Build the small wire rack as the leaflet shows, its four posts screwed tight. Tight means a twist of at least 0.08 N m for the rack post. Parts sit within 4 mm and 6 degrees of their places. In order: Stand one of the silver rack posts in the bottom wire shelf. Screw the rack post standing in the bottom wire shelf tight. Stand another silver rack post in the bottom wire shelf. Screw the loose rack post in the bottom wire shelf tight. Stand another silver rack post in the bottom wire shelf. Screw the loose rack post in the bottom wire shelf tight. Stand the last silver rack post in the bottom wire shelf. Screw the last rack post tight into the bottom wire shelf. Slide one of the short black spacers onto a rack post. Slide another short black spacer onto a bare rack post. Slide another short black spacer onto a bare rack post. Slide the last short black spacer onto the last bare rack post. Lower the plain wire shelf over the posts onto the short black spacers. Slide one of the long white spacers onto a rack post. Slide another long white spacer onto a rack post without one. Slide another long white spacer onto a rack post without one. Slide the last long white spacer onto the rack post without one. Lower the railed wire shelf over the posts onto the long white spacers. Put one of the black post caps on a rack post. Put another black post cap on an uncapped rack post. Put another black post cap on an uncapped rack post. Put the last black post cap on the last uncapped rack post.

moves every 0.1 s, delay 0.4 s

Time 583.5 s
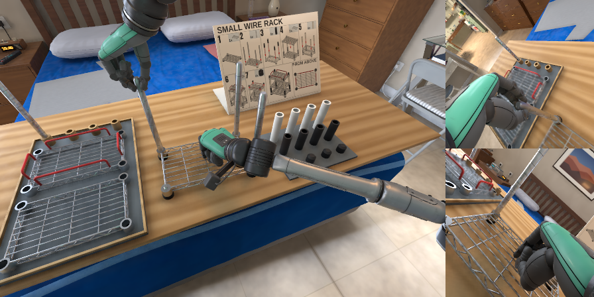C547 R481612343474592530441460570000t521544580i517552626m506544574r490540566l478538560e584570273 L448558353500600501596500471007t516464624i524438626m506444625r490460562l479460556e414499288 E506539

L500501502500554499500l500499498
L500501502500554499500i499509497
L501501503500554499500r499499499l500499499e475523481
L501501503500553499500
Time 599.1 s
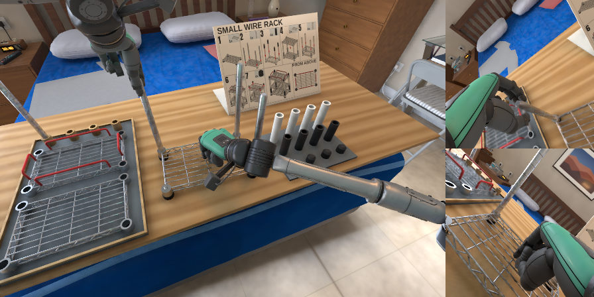C547 R482613343474592530441460570000t521544580i517551625m506544574r490540566l478538560e584570273 L448559353500600501535500406020t516471625i524435626m507435626r490460566l478461559e390505275 E506539

L500501502500501500500t500495500m500506500
L500501502500502500500t500498499i500502499m500502499
L500501502500506500500t501491497i499505499m499504498r500500498l500500499e498499497
Ri500499499 L500501502500510500500t502486495i499507498m499506496r500500497l501500497
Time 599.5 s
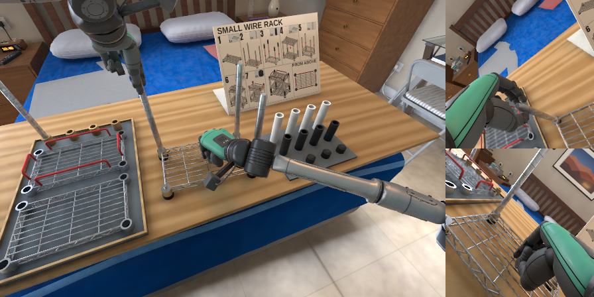C547 R482613343474592530441460570000t521544580i517551625m506544574r490540566l478538560e584570273 L448559354500600501534501406013t515467625i524436626m507440626r490460566l479461560e390505275 E506539

L499501502500516500500m499507496
L499501502500521500500t501485495i499506498m500508496r500500497l501499497
L499500502499523500500r500500497
L500500502499524500500t500485495i499507498l500500498
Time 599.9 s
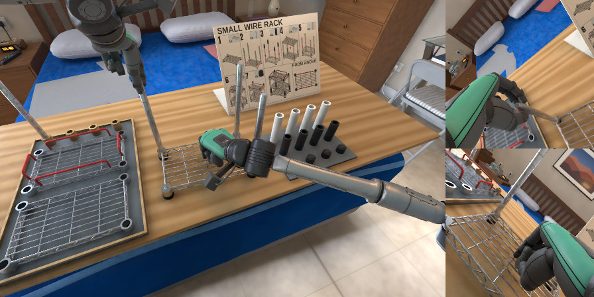C547 R482613343474592530441460570000t521544580i517552626m506544574r490540566l478538560e584570273 L448559354500600501529501404009t515465624i523439625m506441626r490460565l479461559e390506275 E506539

L500501502500524499500t498485495r500500497l500500498
L501501502500524499500l500500498
L501501502500524499500t496484494i499509497r500499497l500499498e494506494
L501501502500522500500t495482492i498511496m500508496l500499498
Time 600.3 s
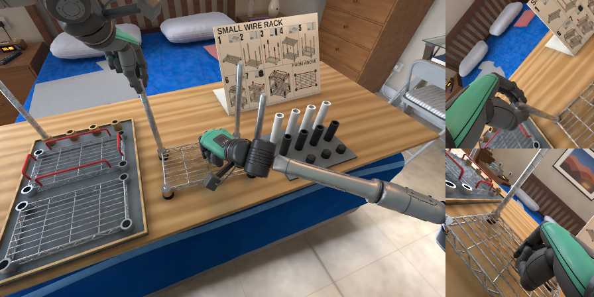C547 R482613344474592530441460570000t521544580i517552626m506544574r490540566l478538560e584570273 L448560354500600500501500400007t517463624i523439625m506442625r490460561l479460555e385509271 E506539

Ri500499499 L501500502500517500500t494480491i498512496r500499498
L501500501500511500500t493480491r500499498l500499499
L501500501500509499500l500499499
Ri500499499 L501500501499508499500t492481492r500499499
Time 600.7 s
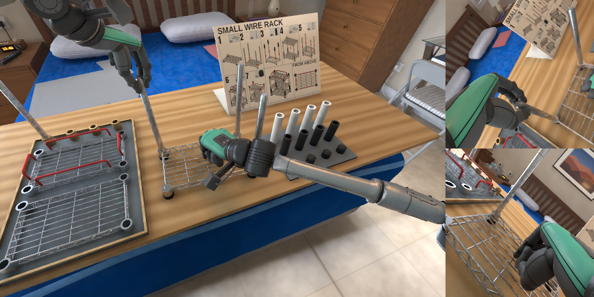C547 R482613344474592530441460570000t521544580i517551625m506544574r490540566l478538560e584570273 L448559354500600501468501405006t520462624i524439625m506444624r490459558l478460553e382513269 E506539

L500501502500497500500
Lt491481492i498513495m500506497r499499499
hold
Lt490481491
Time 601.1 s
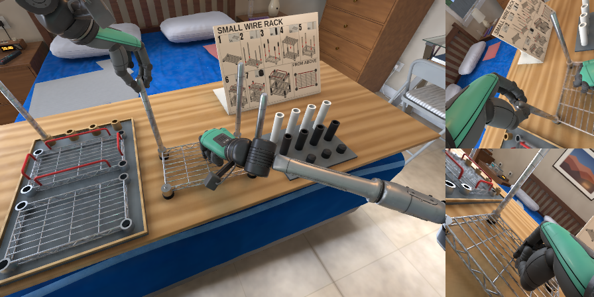C547 R482612343474592530441460570000t521544580i517550625m506544574r490540566l478538560e584570273 L447559354501600501453501412005t520461623i524438625m506445624r490458556l478458551e381514268 E506539

hold
L500501502499499500500t495490496i499506498m500503498
L500501502499497500500t501500500i500500501m500501500
L500501502499495500500t501501500i500499500m500499500
L500501501500493500500t501501500i500499500m500498500
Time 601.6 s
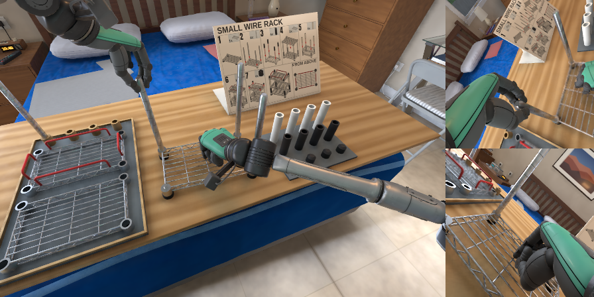C547 R482612344474592530441460570000t521544580i517551625m506544574r490540566l478538560e584570273 L447559354500600502457502410005t519462624i524438625m506444624r489457556l478458551e381514268 E506539

L500501502500492500500t500501500i500498499m500497500
L500501502500493500500t500502500i500497500m500497500
Ri500500499 L501501502500495500500t498509500i499493500m500490500r500501504l501502502
Lt497509500i499496500m500489500r500501503l501502503
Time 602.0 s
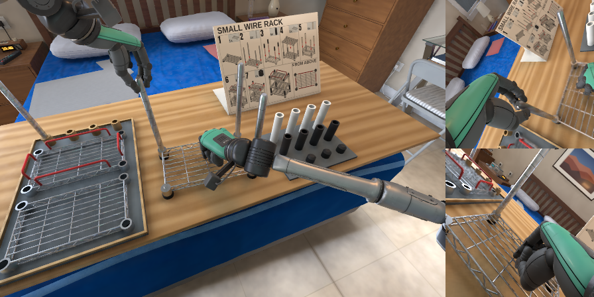C547 R482612343474592530441460570000t521544580i517551625m506544574r490540566l478538560e584570273 L447559354500600501462501408008t520464624i525437626m506444624r489457556l478458551e381514268 E506539

Lt496507500i499499500m500493501r500502506l501502506
L499501502i500502500m500499501r500501504
hold
Lr500500502l500500502
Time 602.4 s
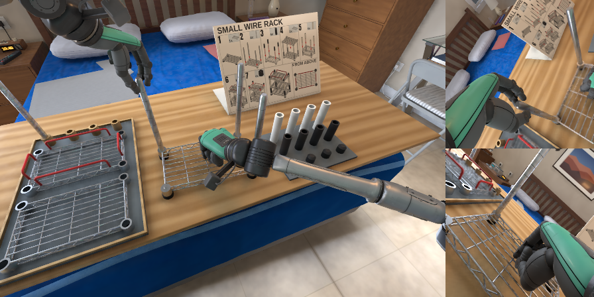C547 R482612343474592530441460570000t521544580i517551625m506544574r490540566l478538560e584570273 L448559354500600502470502405020t519469624i524431625m506436624r490458558l478459552e381513268 E506539

L500500502t499502500i500498500m500498500r500500502l500500502
L499491502i500498500r500500502
L496482503499499500500r500500502
L482479505499495500500l501500501e498495494
L465484508499490501500e494498489
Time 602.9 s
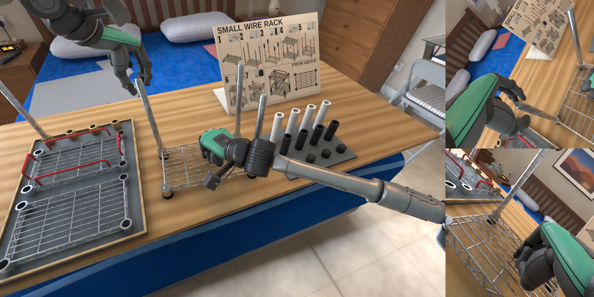C547 R482612343474592530441460570000t521544580i517551625m506544574r490540566l478538560e584570273 L447559354500600501470501405026t516474624i524433625m506433625r490459563l479461557e381513268 E506539

L451492510499487500500e490505486
L444498512500485500500e489509486
L442501512500484500500
L442501512499483501500
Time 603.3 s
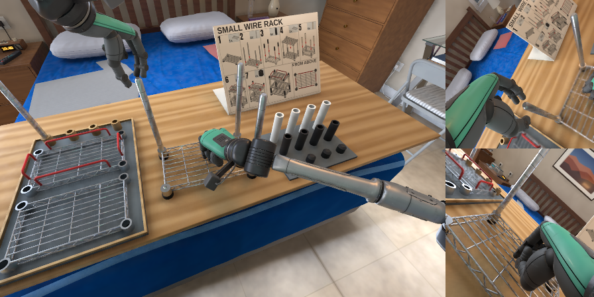C547 R482612343474592530441460570000t521544580i517551625m506544574r490540566l478538560e584570273 L445553354500600501473501404029t515475624i524431625m506431625r490459565l478461559e381512267 E506539

L442502512499483501500
L442502512499483501500
L442502512500484500500e497503495
L442501512500484500500e498503497
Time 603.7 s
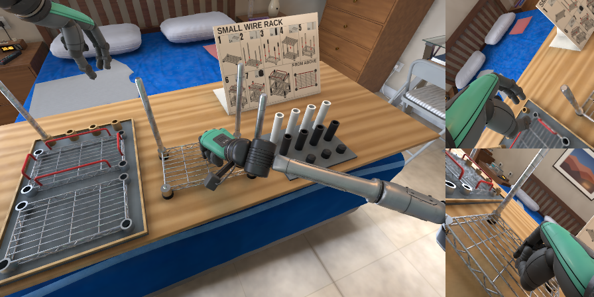C547 R482613343474592530441460570000t521544580i517551625m506544574r490540566l478538560e584570273 L424551358500600501492501400029t515475624i524431625m506431625r490459566l479461560e377515262 E506539

L442502512500484501500e499505500
Ri500499499 L442504511499483501500
L442507511499483501500
L443508512500484501500
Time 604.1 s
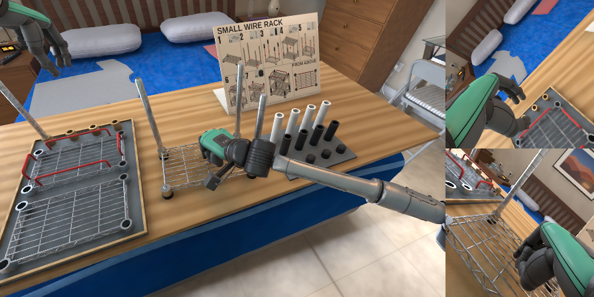C547 R482613343474592530441460570000t521544580i517551625m506544574r490540566l478538560e584570273 L400551362500600500516500401029t515475624i524431625m506431625r490459566l479461560e375518259 E506539

L447510511500485501500
L453510510500486500500
L464509509500489500500
L475506507500493501500e506496509
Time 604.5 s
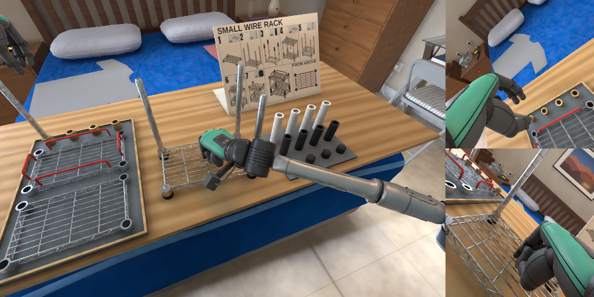C547 R482613343474592530441460570000t521544580i517551625m506544574r490540566l478538560e584570273 L376552366501600499538499408029t515475624i524431625m506431625r490459566l479461560e375519260 E506539

Ri500499499 L487504505
L496501503500499501500
L500502502
hold
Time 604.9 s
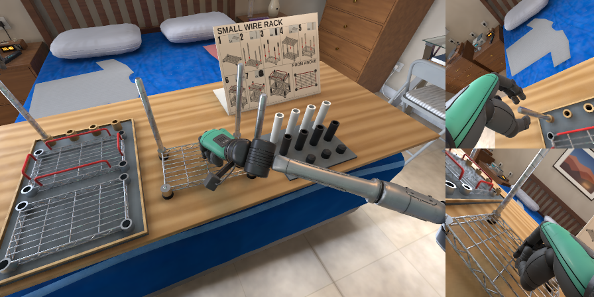C547 R482613343474592530441460570000t521544580i517551625m506544574r490540566l478538560e584570273 L357555369501600499555499417029t515475624i524431625m506431625r490459566l479461560e378519265 E506539

L500503502t500498500i500502500m500502500
L498511501t500497500l500500499
L497521500t500499500l500500499
L497525500t500498500i500501500m500501500
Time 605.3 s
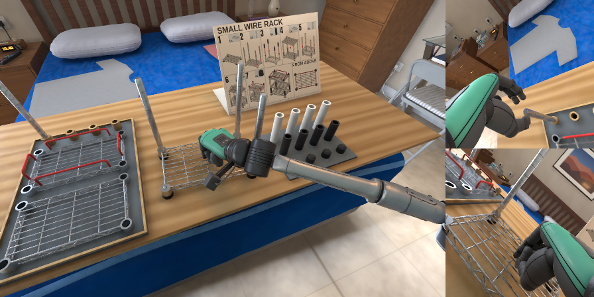C547 R482613343474592530441460570000t521544580i517551625m506544574r490540566l478538560e584570273 L354556369500600499558499418029t515475624i524431625m506431625r490459566l479461560e379518266 E506539

Ri500498499 L499523501t500500501l500500501
L500515502
Lt500501500
hold
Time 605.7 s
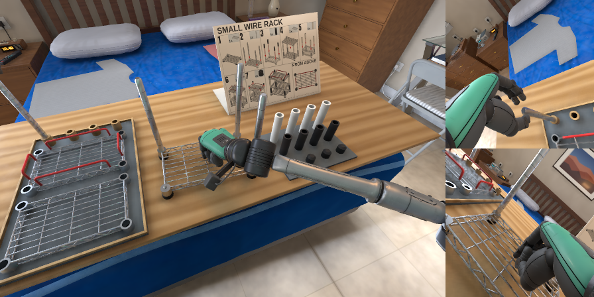C547 R482613343474592530441460570000t521544580i517551625m506544574r490540566l478538560e584570273 L353560369500600499558499418026t515473624i524432625m506432625r490459566l479461559e378520265 E506539

Lt500496500i500503500m500503500
Lt500495500i500505500m500505500
Lt500495500i500505500
Lt500495500i500505500m500505500
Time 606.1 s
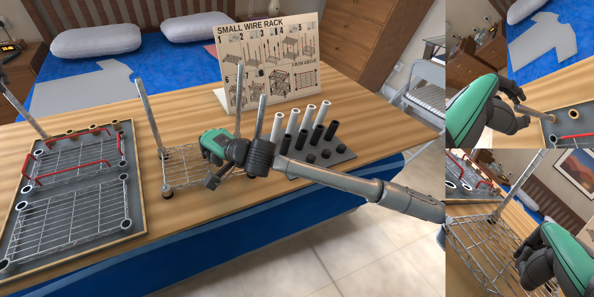C547 R482613343474592530441460570000t521544580i517551625m506544574r490540566l478538560e584570273 L353566369500600499558499418025t515474625i524433625m506433625r490459566l478461560e377522265 E506539

Lt500496500i500505500m500505500
Lt500495500i500505500m500505500
Lt500500499i500505500m501500500
Li500505500
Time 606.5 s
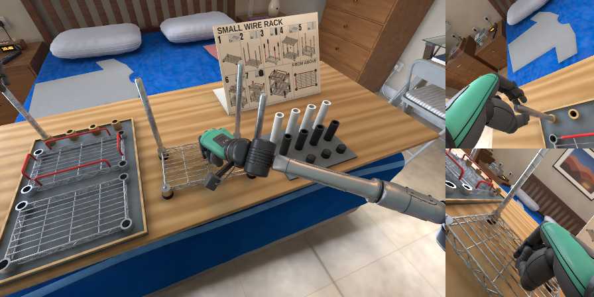C547 R482613343474592530441460570000t521544580i517551625m506544574r490540566l478538560e584570273 L353566369500600499558499418015t515469624i524438625m506438625r490459566l478461560e377522265 E506539

Li500506500
Lt500497499i500501499m500502499
Lt501493499i499501499m499504499r500500498l501500498
Lt501494499i499499499r500500497l501500497
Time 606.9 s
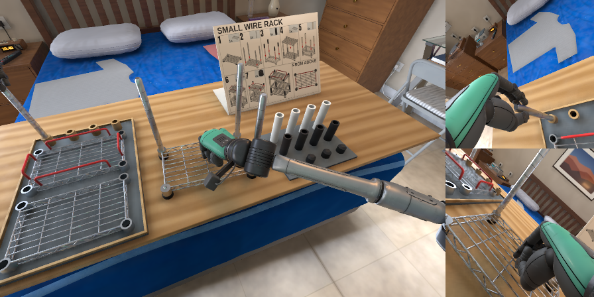C547 R482613343474592530441460570000t521544580i517551625m506544574r490540566l478538560e584570273 L353565369500600499558499418010t515467625i524444626m506440626r490459566l478461560e377521265 E506539

Lm500503499
Lt500496499i500501499r500500497l500500498
Li500502499r500499498l500499498
Lr500499498
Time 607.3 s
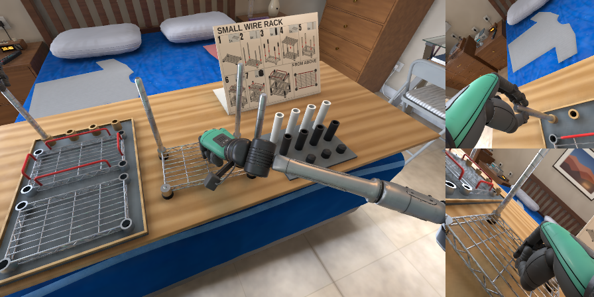C547 R482613343474592530441460570000t521544580i517551625m506544574r490540566l478538560e584570273 L353566369500600499558499418008t515466624i524446625m506440626r490459565l479461559e377522265 E506539

hold
L500500501
L500496502
L500490502
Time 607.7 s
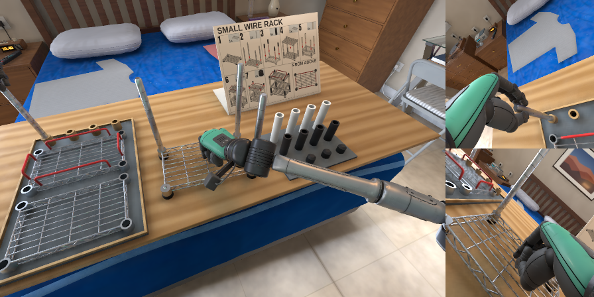C547 R482613343474592530441460570000t521544580i517551625m506544574r490540566l478538560e584570273 L353566369500600499558499418008t516466624i524445625m507440626r490459561l479460556e377521265 E506539

L502482501500499500500
L505476499500496500500
L514474496500492500500t499495499r500500499l500500499
L524476492500488500500m499504498e500488496
L531476489500486500500t499494498r500499498l500499499
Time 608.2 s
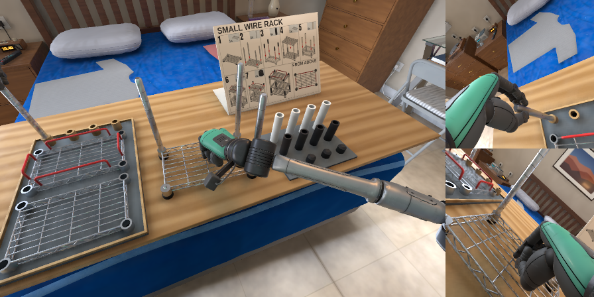C547 R482612343474592530441460570000t521544580i517551625m506544574r490540566l478538560e584570273 L353564369500600499558499418008t516466624i524445625m507440626r490459561l479460555e377521265 E506539

L536477486499485500500l501499499
L543481483499484500500
L549486480499484500500r500500499l500500499
L553489479499485500500
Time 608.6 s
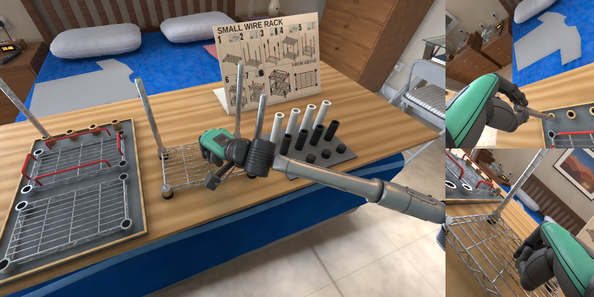C547 R482612343474592530441460570000t521544580i517551625m506544574r490540566l478538560e584570273 L358554366501600500566500424008t515466624i524445625m506440626r490459560l478460555e377518263 E506539

L553491478499485500500e506488504
L554493478499485500500e509485507
L554494478499485500500e511485510
L554496478499484500500e514485514
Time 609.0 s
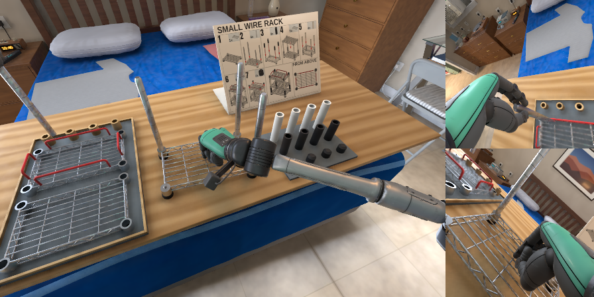C547 R482612343474592530441460570000t521544580i517551625m506544574r490540566l478538560e584569273 L375545359500600500580500440007t515466624i524446625m506440625r490458559l479459553e377515262 E506539

L554498479499484500500e517483516
L554502478498485499500e519484517
L554504478498485499500e522483518
L554506478499485499500e527477516
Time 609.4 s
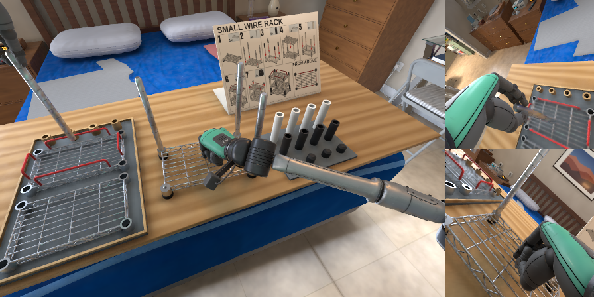C547 R482612343474592530441460570000t521544580i517551625m506544574r490540566l478538560e584569273 L396542349500600501591501459007t515466624i524446625m506440625r490458558l478459553e380510264 E506539

L554506479499485500500e532471514
L554507478499485500500e535472514
L554508478499485499500m500505498e536476514
L549512480499487499500e537477511
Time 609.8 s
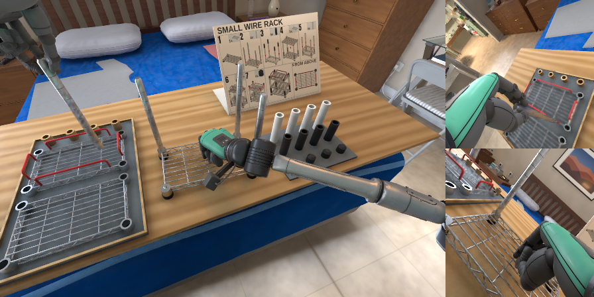C547 R482612343474592530441460570000t521544580i517551625m506544574r490540566l478538560e584570273 L418542339500600501598500479007t515466624i524446625m506440625r490458558l478459553e387504270 E506539

L543515483498490499500e534483510
L535517487498494499500e526491510
L528517490e518498509
L519516493e515495504
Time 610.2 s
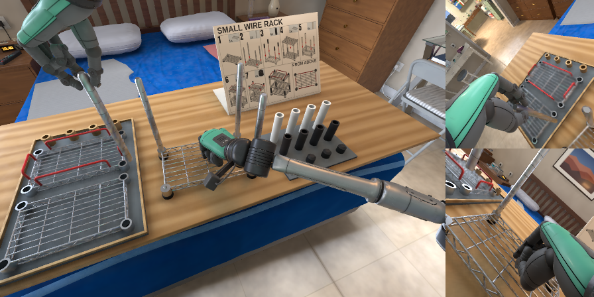C547 R482613343474592530441460570000t521544580i517550625m506544574r490540566l478538560e584570273 L439544330499600502600501500007t515466624i524446625m506440625r490458558l478459553e400493276 E506539

L513514496e514492500
L507510499
L503508500
Ri500499499 L500505502
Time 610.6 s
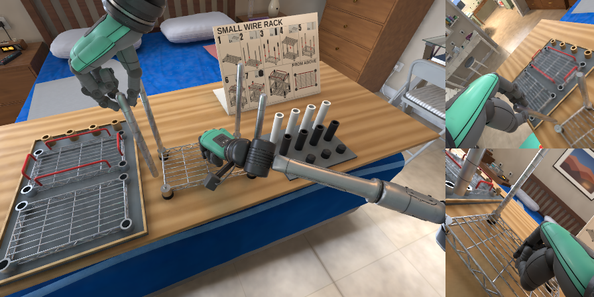C547 R481613343474592530441460570000t521544580i517550625m506544574r490540566l478538560e584570273 L454550323499600501600501510007t515466624i524446625m506440625r490458558l478459553e411488279 E506539

hold
hold
hold
L500502502
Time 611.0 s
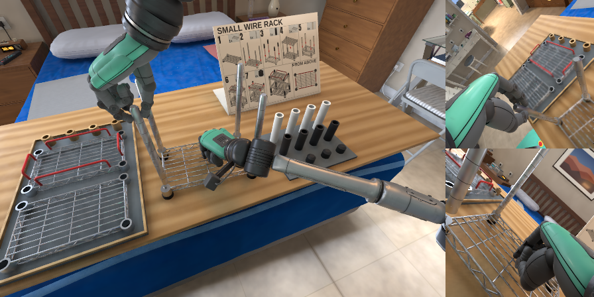C547 R482613343474592530441460570000t521544580i517550625m506544574r490540566l478538560e584570273 L458554321500600500600500510007t515466624i524446625m506440625r490458558l478459553e415486280 E506539

L500503503500500501500
L500504503
L500503503500500502500
Ri500500499 L500503503
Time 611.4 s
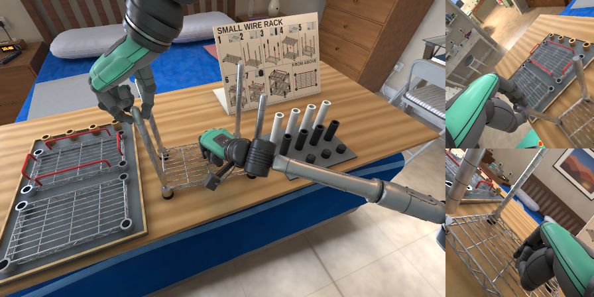C547 R482613343474592530441460570000t521544580i517550625m506544574r490540566l478538560e584570273 L458555321500600500600500510007t515466624i524446625m506440625r490458558l478459553e415487280 E506539

L500503503
hold
hold
hold
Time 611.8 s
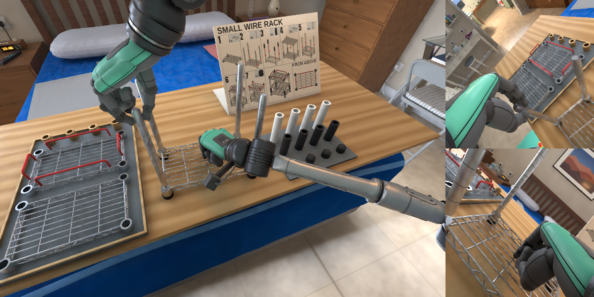C547 R482613343474592530441460570000t521544580i517550625m506544574r490540566l478538560e584570273 L458556322499600500600501510007t515466624i524446625m506440625r490458558l478459553e416487280 E506539

hold
hold
hold
L499500502
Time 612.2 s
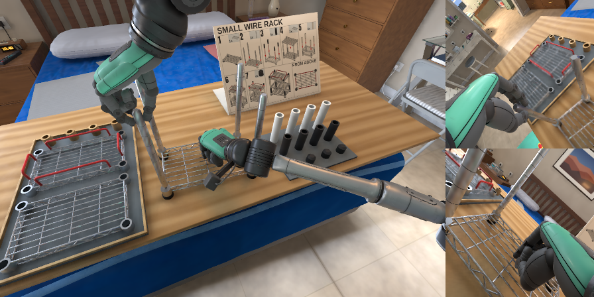C547 R482613343474592530441460570000t521544580i517551625m506544574r490540566l478538560e584570273 L458557322498600501600502510007t515466624i524446625m506440625r490458558l478459553e417487281 E506539

hold
hold
hold
L500501502499500500500
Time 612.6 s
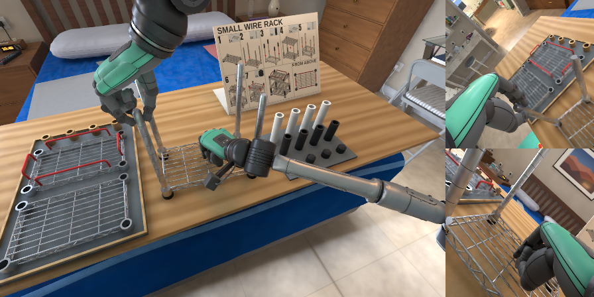C547 R482613343474592530441460570000t521544580i517551625m506544574r490540566l478538560e584570273 L458557322498600501600502510007t515466624i524446625m506440625r490458558l478459553e417487281 E506539

L500501502498500500500
L500501503498500500500
L500501503498500500500
hold
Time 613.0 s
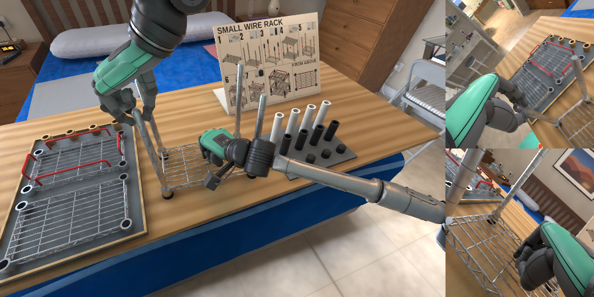C547 R482613343474592530441460570000t521544580i517551625m506544574r490540566l478538560e584570273 L458556322498600501600502510007t515466624i524446625m506440625r490458558l478459553e417487281 E506539

Lt498495499
hold
hold
hold
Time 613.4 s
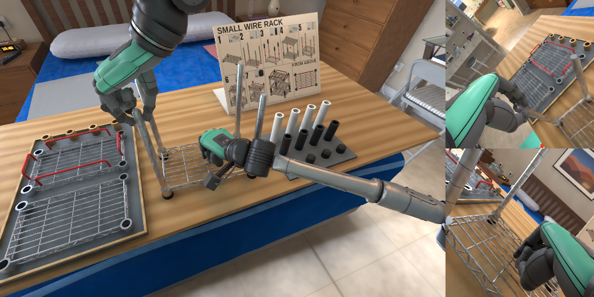C547 R482613343474592530441460570000t521544580i517551625m506544574r490540566l478538560e584570273 L458557322498600498600502510007t515466624i524446625m506440625r490458558l478459553e417487281 E506539

L501500502
hold
L501501502
hold
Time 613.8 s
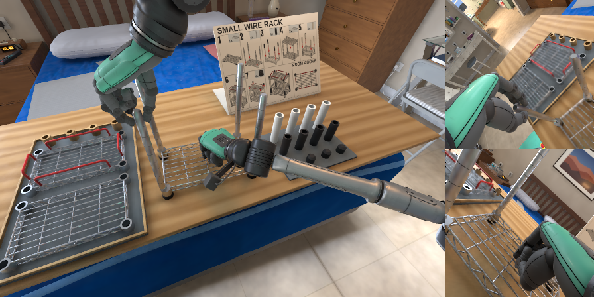C547 R482613343474592530441460570000t521544580i517551625m506544574r490540566l478538560e584570273 L458557322498600498600502510007t514466624i524446625m506440625r490458558l478459553e417487281 E506539

hold
hold
L499500502500500499500t501494498
hold
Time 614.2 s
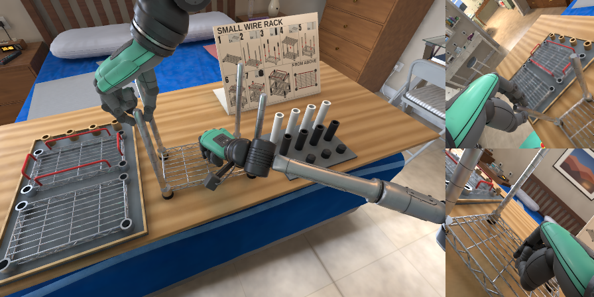C547 R482613343474592530441460570000t521544580i517551625m506544574r490540566l478538560e584570273 L458557322498600498600502510007t514466624i524446625m506440625r490458558l478459553e417487281 E506539

L498500502501500498500
hold
hold
L499501502
